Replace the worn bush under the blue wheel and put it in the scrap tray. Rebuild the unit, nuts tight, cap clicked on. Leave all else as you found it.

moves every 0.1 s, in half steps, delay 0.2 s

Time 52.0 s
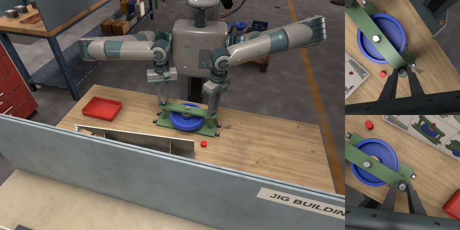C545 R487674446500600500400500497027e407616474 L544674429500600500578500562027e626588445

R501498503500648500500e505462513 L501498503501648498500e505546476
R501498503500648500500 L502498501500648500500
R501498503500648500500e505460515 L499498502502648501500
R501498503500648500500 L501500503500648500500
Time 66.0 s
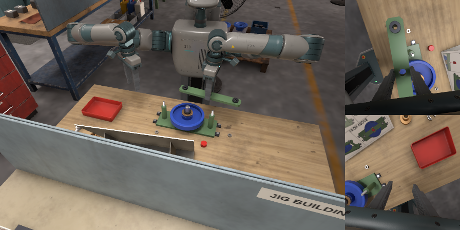C545 R450662462500600500437500577060e382615509 L543662443499600500459499409044e628601439

L616560524501520498500e612564537
L596586520501520498500e592574529
L566608514501518498500e564580513
L539620510500518500500e540584502
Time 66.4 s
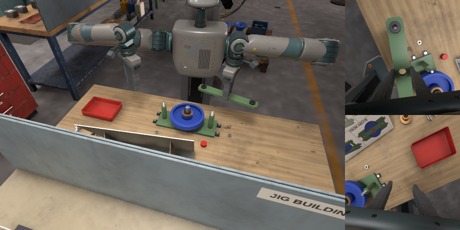C545 R450661462500600500437500577060e382615509 L565668448499600500449499414044e649609446

L518618508500516500500e518576492
L508606508500512500500e509568489
L502584505500508500500e500552489
L500562504500506500500e497540490
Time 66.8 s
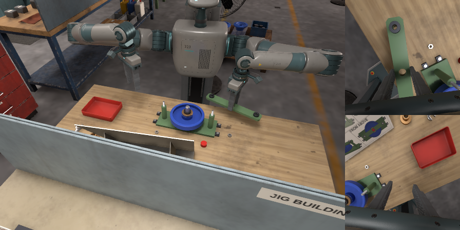C545 R450662462500600500437500577060e382615509 L573688449500600500440500420044e658622447

L500542504e496526494
L500526504e500520496
L499512502e499512497
Le496504498
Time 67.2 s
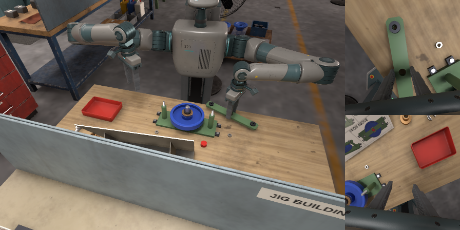C545 R450661462500600500437500577060e382615509 L573702450500600500437500423044e658630446

hold
hold
L501492503
hold
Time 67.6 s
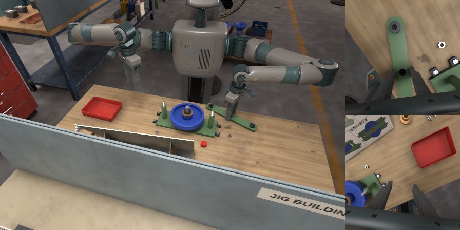C545 R450662462500600500437500577060e382615509 L573704450500600500437500423044e658632445

hold
hold
L499492502
hold
L499498502500500500526
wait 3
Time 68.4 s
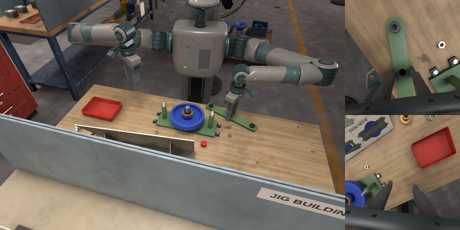C545 R450661462500600500437500577060e382615509 L573704450500600500437500423062e658632446

L501494503
L501474503
L501448503
L501416503
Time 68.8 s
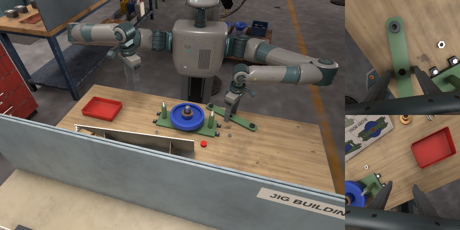C545 R450662462500600500437500577060e382615509 L573703450500600500437500423070e658632446

L499390502500500500503
L494372500
L479366498e476420505
L455370494e451416493
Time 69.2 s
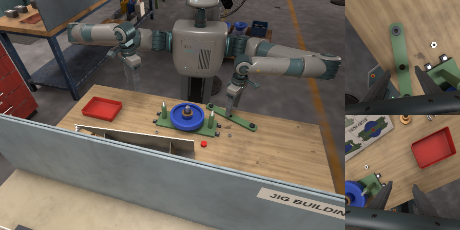C545 R450662462500600500437500577060e382615509 L573690450500600500437500423073e658625447

L428384490500500500504e420418478
L400408485e394430463
L379434478e376444453
L367460476e365460451
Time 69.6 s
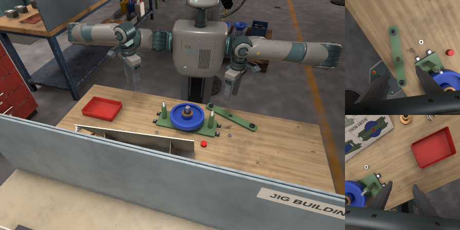C545 R450661462500600500437500577060e382615509 L563668448500600500437500423077e648609445

L361478475500500500503e359470453
L359488474e359478459
L357496476e358486466
L359508474e361498471
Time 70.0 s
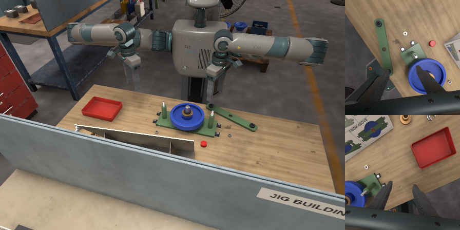C545 R450662462500600500437500577060e382615509 L544663444501600500437501423080e631604439

L371528477e374512474
L402558481e404532476
L435586489e436548476
L470602494e469558476
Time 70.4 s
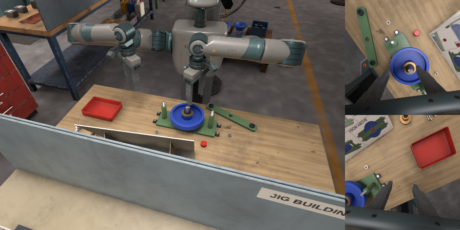C545 R449662462500600500437500577060e382615509 L521665439501600501437501423080e608602434

L490600498
L500584500
L501568503
L501550503
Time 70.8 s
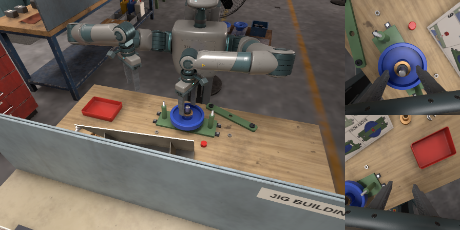C545 R450662462500600500437500577060e382615509 L515680438501600500437501423080e600610430

L501534503
L504518502
hold
hold
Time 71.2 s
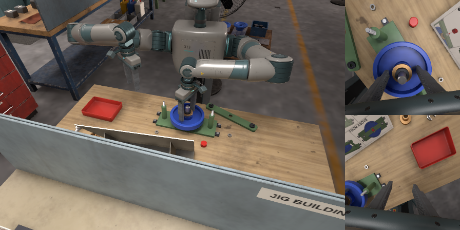C545 R450662462500600500437500577060e382615509 L515689438500600500437500423080e599616428

hold
L502498501500500500460
L502498501500500500460
L501498503500500500460
L501498503500500500490
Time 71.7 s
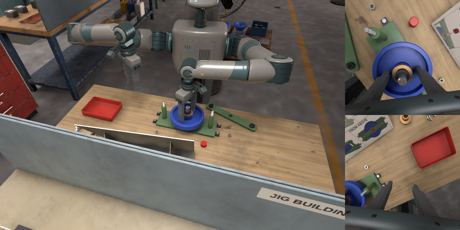C545 R450662462500600500437500577060e382615509 L515689438500600500437500423071e599616428

L501498503500500500490
L501498503500500500490
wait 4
L501480503
L501460503
L502432501
L502414501e505452515
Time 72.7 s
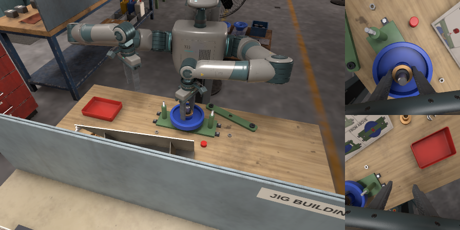C545 R450662462500600500437500577060e382615509 L515689438501600500437501423056e599616428

L502400501e501446518
R506498502 L502398501e503446519
R522496494 L506396500e505448519
R547494485 L515400500e513452521
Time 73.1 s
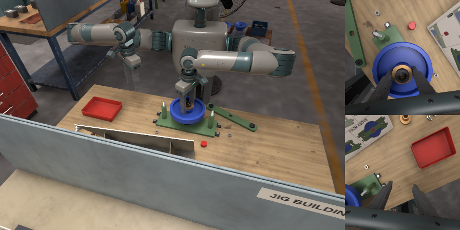C545 R450661462500600500437500577060e382615509 L515676438501600500437501423056e600610430

R581490471 L549412492e546464519
R611488461 L585428483e579478517
R629486456 L618452475e610496517
R638486453 L632472474e624510519
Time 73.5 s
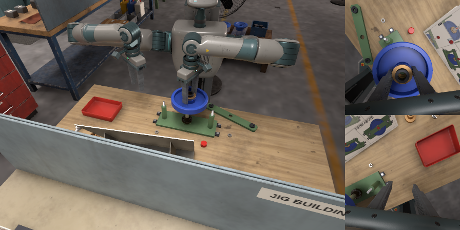C545 R460661459500600500437500577060e388610499 L521660437501600500437500423056e606601434

R636486452 L636488474e627520522
R636486452 L636496474e626528526
R635486452 L637500472e623530531
R636488452 L639502473e624536536
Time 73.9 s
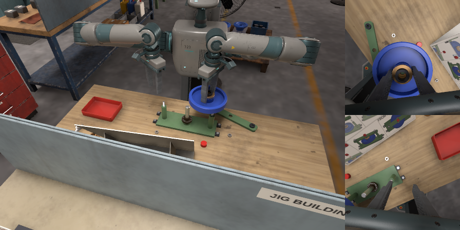C545 R479659451500600501437499577060e400605486 L540657433500600500436500423056e621602436

R636496452 L637500472e617534542
R631506454 L632500474e610538543
R612522459 L618500477e595534543
R586536469 L598498482e577530538
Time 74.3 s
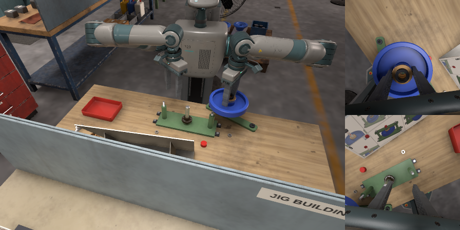C545 R501657443500600501437499577060e419599472 L562658428500600500436500423056e642607442

R551542482 L572498488e555522529
R525536493 L546494493e535516519
R506522500 L523494497e518508509
Le507504505
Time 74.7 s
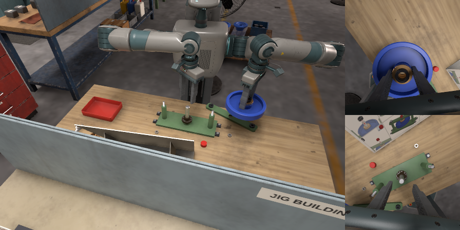C545 R516663438500600501437499577060e434600463 L579659424500600500437500423056e656612449

hold
hold
hold
hold
